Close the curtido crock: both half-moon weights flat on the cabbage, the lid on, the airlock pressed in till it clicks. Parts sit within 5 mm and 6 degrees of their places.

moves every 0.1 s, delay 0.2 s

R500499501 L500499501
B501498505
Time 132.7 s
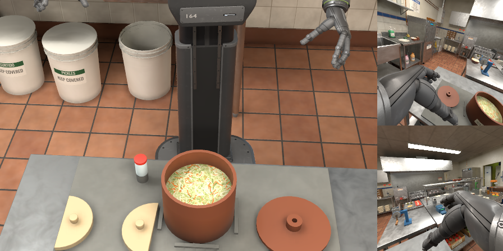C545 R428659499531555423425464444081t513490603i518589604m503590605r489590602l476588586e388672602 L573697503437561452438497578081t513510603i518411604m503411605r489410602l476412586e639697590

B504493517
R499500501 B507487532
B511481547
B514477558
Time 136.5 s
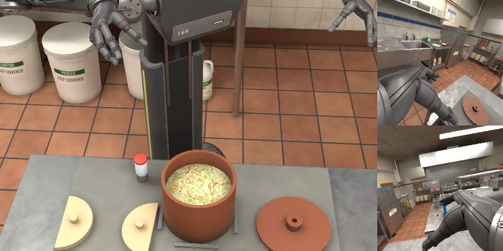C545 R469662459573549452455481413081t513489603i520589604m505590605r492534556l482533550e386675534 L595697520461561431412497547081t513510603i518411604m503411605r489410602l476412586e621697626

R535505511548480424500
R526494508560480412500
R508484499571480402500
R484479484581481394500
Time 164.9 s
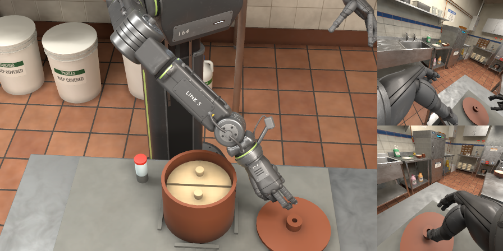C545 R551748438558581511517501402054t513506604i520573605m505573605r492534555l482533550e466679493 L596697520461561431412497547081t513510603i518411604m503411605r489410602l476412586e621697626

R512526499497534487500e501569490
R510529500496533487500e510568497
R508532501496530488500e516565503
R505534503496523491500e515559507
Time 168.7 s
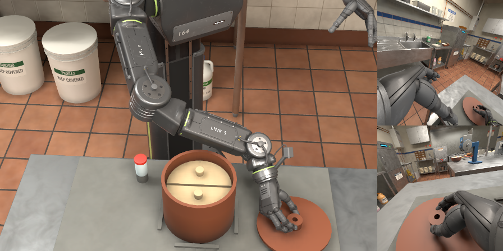C545 R558774438569566470460500408032t510516605i520560605m505561605r492534551l483534546e469723494 L596697520461561431412496547081t513510603i518411604m503411605r489410602l476412586e621697626

Rt505520495r500501498l500501498
R498491501
hold
hold
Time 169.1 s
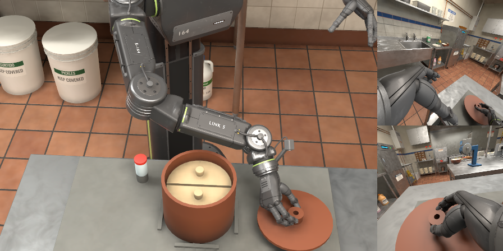C545 R558769438569566469460500408032t511516605i519560605m505561605r492535548l482534543e467721493 L596697520461561431412497547081t513510603i518411604m503411605r489410602l476412586e621697626

R498497501r500501499l500501500
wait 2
R498489501
R497478501500499499500e498488495
R495461501500497499500e490479492
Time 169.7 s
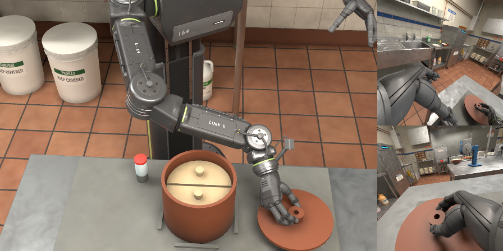C545 R558768438569566469460500408032t512516605i519560605m504561605r492536548l482535543e467721493 L596697520461561431412496547081t513510603i518411604m503411605r489410602l476412586e621697626

R492448502500494500500e481472491
R486438502500490500500e472466490
R479434503500487500500e464464491
R467436505500486500500e451465494
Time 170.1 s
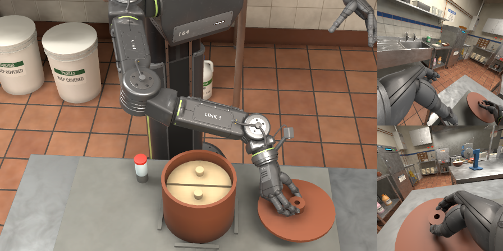C545 R556754438570566473465500406032t512516605i519560605m504561605r492536548l482535543e461713490 L596697520461561431412496547081t513510603i518411604m503411605r489410602l476412586e621697626

R457443507500485501500e442467498
R445457509500485501500e434474504 Le500500498
R436471511501484500500e428483510
R431483512501484500500e425490517
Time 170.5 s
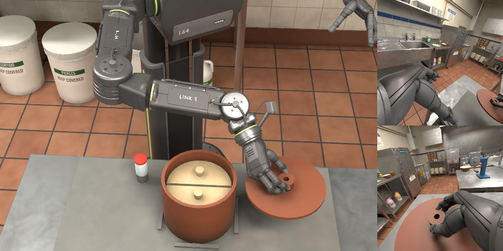C545 R544736440573566485480499402032t512516605i519560605m504561605r492536548l482535543e444702489 L596697520461561431412496547081t513510603i518411604m503411605r489410602l476412586e621697627

R428491512501485500500e427493523
R427497513500485501500e432493528
R429499513500485501500
R435501512500487501500
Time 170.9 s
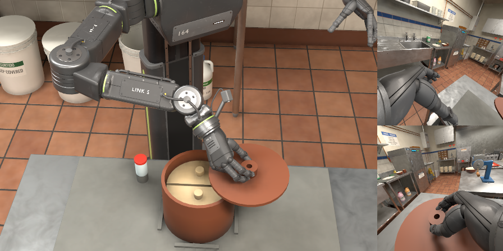C545 R522732444574567498497500400032t512516605i519560605m504561605r492536548l482535543e419699496 L595697520461561431412497547081t513510603i518411604m503411605r489410602l476412586e621697626

R443503510501491500500
R458506508501494500500
R472509506
R485507504500498500500
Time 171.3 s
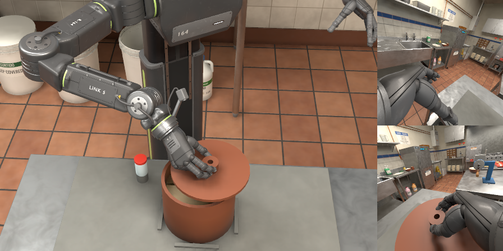C545 R502734448574567507509501400032t512516605i519560605m504561605r492536547l482535543e403699506 L595697520461561431412497547081t513510603i518411604m503411605r489410602l476412586e621697626

hold
hold
hold
hold
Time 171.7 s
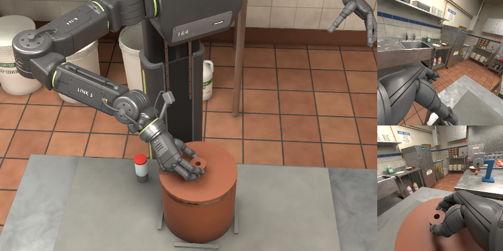C545 R499736448573567508511501401032t512516605i519560605m504561605r492536548l482535543e400699508 L595697520461561431412497547081t513510603i518411604m503411605r489410602l476412586e621697626

hold
hold
R501498502
hold
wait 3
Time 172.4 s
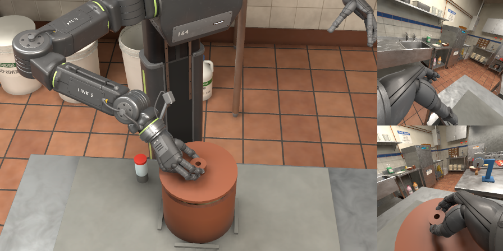C545 R499736448573567508510501401032t512516605i519560605m504561605r492536548l482535543e400699508 L595697520461561431412497547081t513510603i518411604m503411605r489410602l476412586e621697626

R500502503
R501505503499500501500
R501509503
R501510502t503515497i499493499m500493498
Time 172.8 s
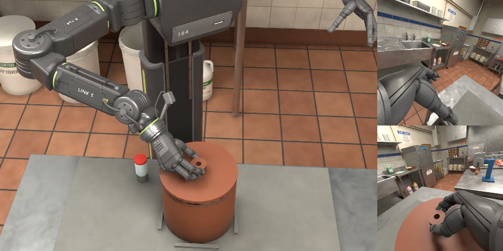C545 R499737449573568508510501401032t512516605i519560605m504561605r492536548l482535543e400700508 L595697520461561431412497547081t513510603i518411604m503411605r489410602l476412586e621697626

R500510502t501505499i500498499m500498499
R500508502t500499500i500501500m500501500
R500505502t500499500i500501500m500501500
Rt501498500i500502500m500501500
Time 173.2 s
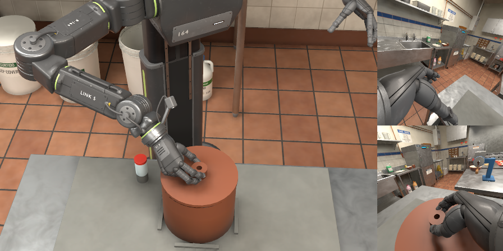C545 R500741449573568508510500401034t511515605i519561605m504562606r492536548l482535543e401701507 L595697520461561431412497547081t513510603i518411604m503411605r489410602l476412586e621697626

Rt500498500i500502500m500502500
Rt500495500i500505500m500505500r500500501l500499501
Rt500494500i500506500m500507500r500499504l500500502
R499499501t501496500m501505500r500499503l500499503
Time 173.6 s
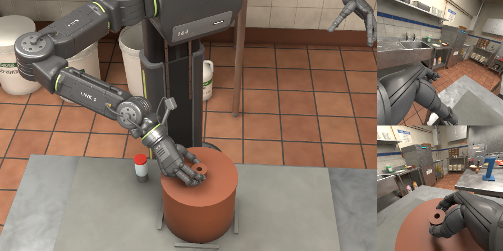C545 R500742449573568508510500401040t512513605i519565606m504565606r492536548l482535543e401701507 L595697520461561431412497547081t513510603i518411604m503411605r489410602l476412586e621697626

Rm501502500r500498503
Rr500498503l501498504
R499495501
R498487502r500500502
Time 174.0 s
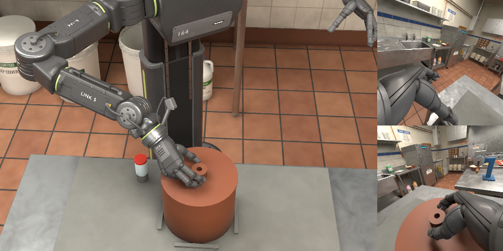C545 R499742449573568508510500401048t513509605i519569606m505570606r492533552l482534547e401701507 L595697520461561431412497547081t513510603i518411604m503411605r489410602l476412586e621697626

R490478507l500500502
R476473515500498500500r500500501
R461476524500497500500t500499500i500501500m500501500r500500501
R449484531500495500500
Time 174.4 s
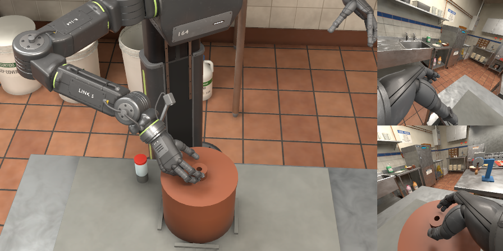C545 R497736451573568508511500401048t513509605i519569606m505570606r492533554l482533550e398700510 L595697520461561431412496547081t513510603i518411604m503411605r489410602l476412586e621697626

R442495536500494500500r500501501
R440503537500494500500
R440511537500494500500
R442519536500494500500e474513561
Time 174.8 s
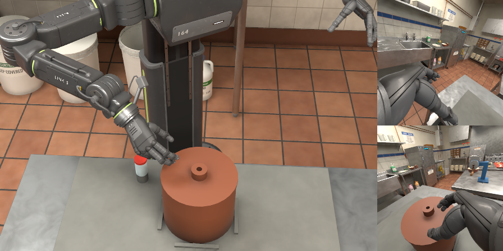C545 R479733461572568511516500401050t513508605i520570606m505571606r492534555l482533550e385702527 L595697520461561431412497547081t513510603i518411604m503411605r489410602l476412586e621697626

R447530533500493500500
R453541529501493500500
R463548523501494500500
R473551516501495500500
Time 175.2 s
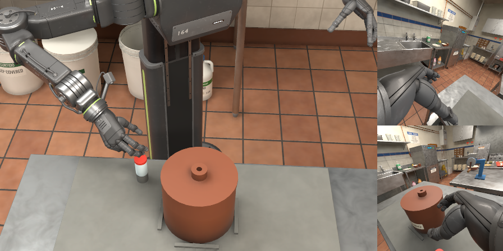C545 R461742472571568516523500403050t513508605i520570606m505571606r492534556l482533550e377706545 L595697520461561431412497547081t513510603i518411604m503411605r489410602l476412586e621697626

R484545510
R491536506500498501500
R496523503
R498512502
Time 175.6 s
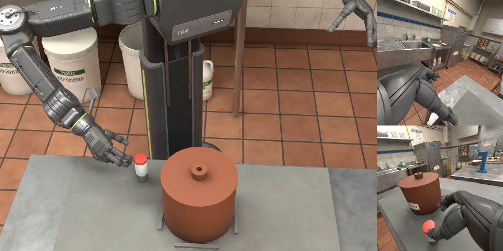C545 R454757476571568520527500404050t513508605i520570606m505571606r492534556l482533550e376709550 L595697520461561431412497547081t513510603i518411604m503411605r489410602l476412586e621697626

R499505502
hold
hold
hold
